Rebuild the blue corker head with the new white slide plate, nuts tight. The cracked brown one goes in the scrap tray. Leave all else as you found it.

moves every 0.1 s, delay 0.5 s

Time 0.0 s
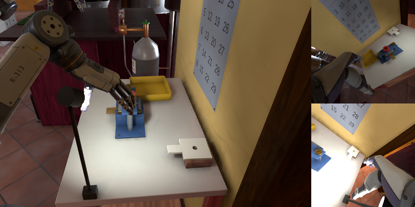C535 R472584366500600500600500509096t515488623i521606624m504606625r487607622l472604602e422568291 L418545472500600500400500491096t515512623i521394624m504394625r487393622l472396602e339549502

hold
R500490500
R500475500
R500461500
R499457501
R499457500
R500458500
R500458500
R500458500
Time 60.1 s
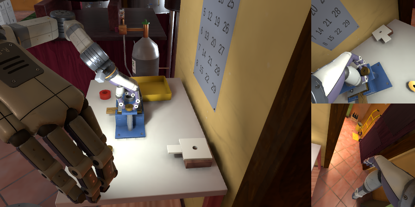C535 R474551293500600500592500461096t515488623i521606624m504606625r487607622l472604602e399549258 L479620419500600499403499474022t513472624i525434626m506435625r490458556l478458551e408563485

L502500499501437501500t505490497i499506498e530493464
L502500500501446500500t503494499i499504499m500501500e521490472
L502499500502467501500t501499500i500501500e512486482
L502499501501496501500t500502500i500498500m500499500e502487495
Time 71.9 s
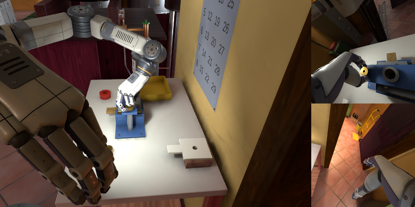C535 R475551293500600500592500461096t515488623i521606624m504606625r487607622l472604602e399549258 L480620419500600501573500568022t512471624i524434625m507435625r490460559l479460554e431556469

L500500499499449499500e467513514
L500500499500452499500t505475491r500499499
L500500499500453500500
L500500499500454500500
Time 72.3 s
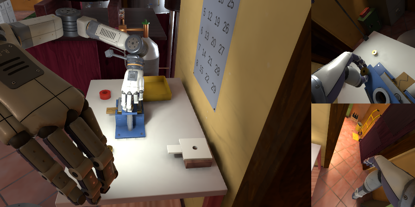C535 R475551293500600500592500461096t515488623i521606624m504606625r487607622l472604602e399549257 L480619419499600501499499600022t514472624i524434625m506435625r490459557l478459552e414561482

L500500499500454500500
L500500499501453500500
L500500499501450500500
L501500499501447500500t506474491m499512495
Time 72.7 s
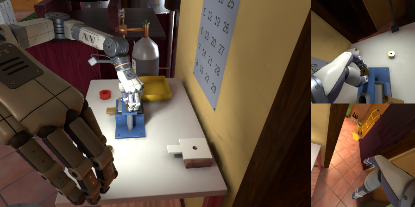C535 R475551293500600500592500461096t515488623i521606624m504606625r487607622l472604602e399549257 L480619419500600500436500577022t513472624i524434625m506435625r490458556l478458551e401565487

L501500499501443500500
Re500499500 L501500500501440500500e554481468
L501500500501438500500
L501500500501437500500t506473490i498513496
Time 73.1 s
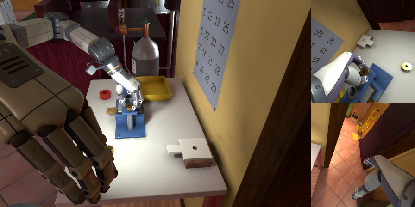C535 R475551293500600500592500461096t515488623i521606624m504606625r487607622l472604602e399549258 L480619419499600500403500526022t513472624i524434625m506435625r490457555l478458551e401565487

L501500500501437501500e547485456
L501500500501438501500
L501500500501438501500
L501500500501440501500t504476492i499511497m500510496e524492469
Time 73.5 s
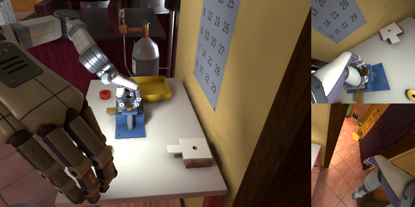C535 R474551293500600500592500461096t515488623i521606624m504606625r487607622l472604602e399549258 L480619419500600499411499455022t514472624i523434625m506435625r490457555l478458551e416560480

L501500500501456502500t502490498i500505499m500504499
Lt500501500i500499500m500499500
L500500501501512501500t501503500i499497500m500498500
L500500501500540500500t501505500i499495500m500496500e489498514
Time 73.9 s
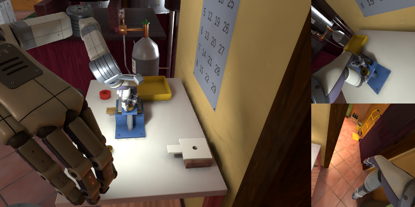C535 R474551293500600500592500461096t515488623i521606624m504606625r487607622l472604602e399549257 L480619419501600499472499404022t514472624i523434625m506435624r490457555l478458551e434554466

L500500500500557500500t502507500i500493500m500493500r500501504l501502502
L500500500500561500500t501506500i500497500m501493500l500501502
L499500500501561500500t501503500m501497500r500502507l500501504
L500499500500561500500r500501504l500501503
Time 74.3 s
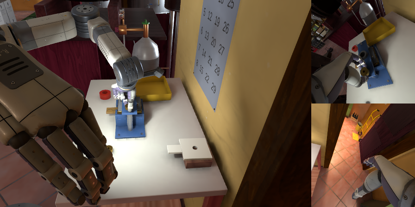C535 R475551293500600500592500461096t515488623i521606624m504606625r487607622l472604602e399549258 L480619419500600500529500404024t513473624i524433625m506434625r490457555l478458551e441553458

L500499500500561500500t500499500l501503504
L500500501500561500500i501500500r500500502l501502503
L499500501500560500500l501501503
L500500501500558500500r500500502
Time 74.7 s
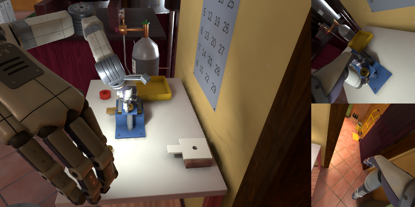C535 R475551293500600500592500461096t515488623i521606624m504606625r487607622l472604602e399549257 L480619419500600500468500405037t515479624i523427625m506427625r490458558l478459552e434553466

L500500500499554499500r500500502
L501500501499550499500l500500501e471513511
L501500501499547500500
L501500501499546501500r500500501
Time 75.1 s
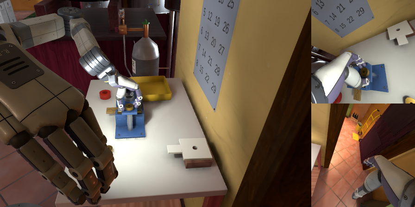C535 R475551293500600500592500461096t515488623i521606624m504606625r487607622l472604602e399549257 L480619419499600500409499458037t515480624i523428625m506427625r490459563l479462557e416560480

L501500500499545501500l500499501
L501500500499546500500
L501499500499548499500
L500500500500551500500
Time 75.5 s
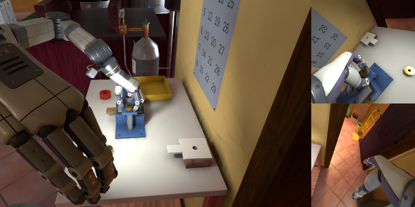C535 R475551293500600500592500461096t515488623i521606624m504606625r487607622l472604602e399549257 L480619419500600501404500529037t515480624i524428625m506427625r490459565l479462559e401565487

L500500500500555500500
L500500499500559500500
L501500499499561500500e547482469
L500500499500561500500
